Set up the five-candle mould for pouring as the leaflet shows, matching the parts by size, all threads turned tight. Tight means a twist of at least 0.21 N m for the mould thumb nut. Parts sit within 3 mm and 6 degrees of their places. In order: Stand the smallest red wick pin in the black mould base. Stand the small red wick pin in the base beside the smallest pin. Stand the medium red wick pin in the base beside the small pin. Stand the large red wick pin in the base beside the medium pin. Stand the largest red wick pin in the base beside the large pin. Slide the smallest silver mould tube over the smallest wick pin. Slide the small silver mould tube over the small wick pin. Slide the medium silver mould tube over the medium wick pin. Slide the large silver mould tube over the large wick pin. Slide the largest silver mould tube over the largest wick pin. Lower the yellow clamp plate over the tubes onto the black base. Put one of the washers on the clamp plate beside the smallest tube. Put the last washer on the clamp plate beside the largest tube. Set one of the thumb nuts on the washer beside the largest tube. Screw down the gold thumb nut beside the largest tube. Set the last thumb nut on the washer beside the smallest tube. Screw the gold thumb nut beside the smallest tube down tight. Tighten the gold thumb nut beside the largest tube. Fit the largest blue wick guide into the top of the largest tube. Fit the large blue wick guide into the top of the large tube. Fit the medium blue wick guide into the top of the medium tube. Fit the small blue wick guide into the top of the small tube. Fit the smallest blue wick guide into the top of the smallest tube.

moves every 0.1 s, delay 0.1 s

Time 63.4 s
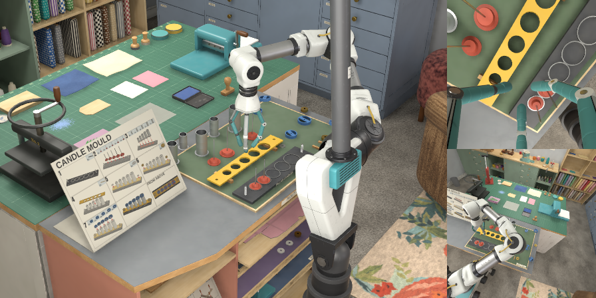C533 R521813745500600499581499442034t500477699i520512700m480512700e598739788

R450496534501490501500e470502494
R451498534501490501500
R458502529501492501500
R468505522501494501500
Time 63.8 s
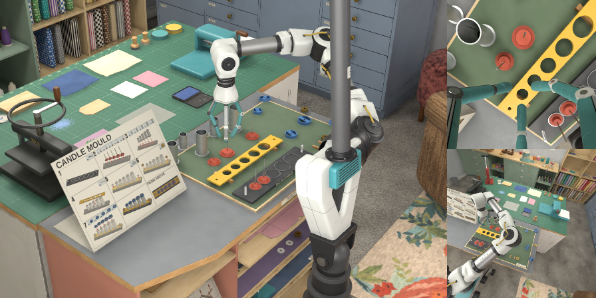C533 R503811758501600499588499452034t500477699i520512700m480512700e587739786

R481505512501496501500
R492502505
hold
hold
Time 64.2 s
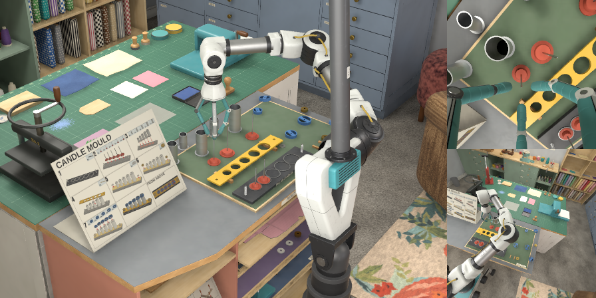C533 R494813764501600499590499457034t500477699i520512700m480512700e581742786

hold
R500516498t500502500i497498499m502498500
R500533498t500508500i495497499m507496500
R500549498t500505500m504497500
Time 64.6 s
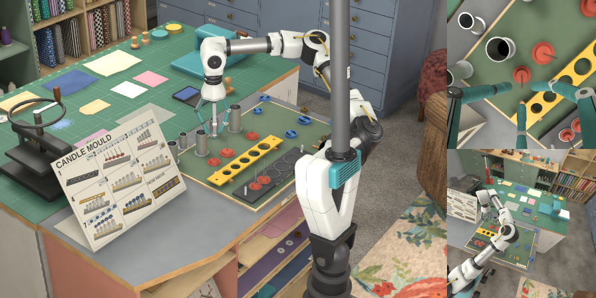C533 R494814764500600500590500457033t500477699i520511700m480512700e581742786

R500552499t500505500i496498500m505497500
R501545498t500504500i496498500m504498500
R501533498
R500518498t500503499i496498499m504498498
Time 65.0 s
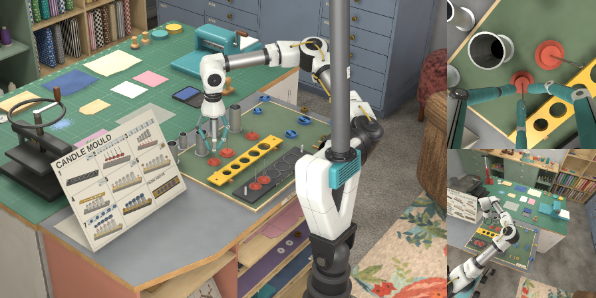C533 R494832764501600500590499457018t500485699i514508699m487507700e579750788

Rt500505498i494496498m507496497
R500501499t500499501i500500501m499500501
Rt500498501m497502502
hold
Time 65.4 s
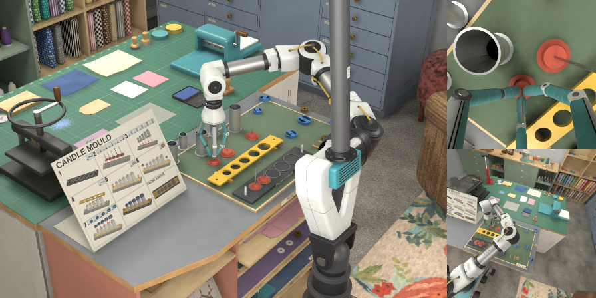C533 R494836764500600500590500457008t500489698i509505698m492505698e579752789

Rt500503500i498499500m502499500
R501498499t500504500i495497500m504497500
R501498500t500504500m504497500
Rt500505500i495497500m504498500
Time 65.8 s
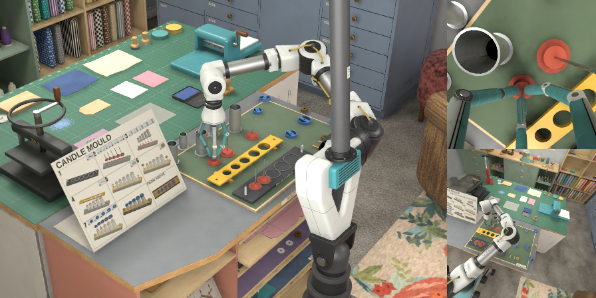C533 R494836764500600500590500457008t500490699i509505700m491505699e579752789

Ri495497500m505498500
R500499499t500501500m505498500
Rt500503498i494497497m505497497
Rt500505498i492496496m507496496
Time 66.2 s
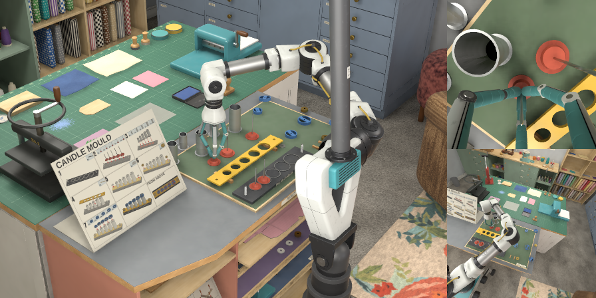C533 R495836764500600500590500457001t500493700i506503701m494503701e579752789

Ri493496496
hold
Rt500505498
R500496498
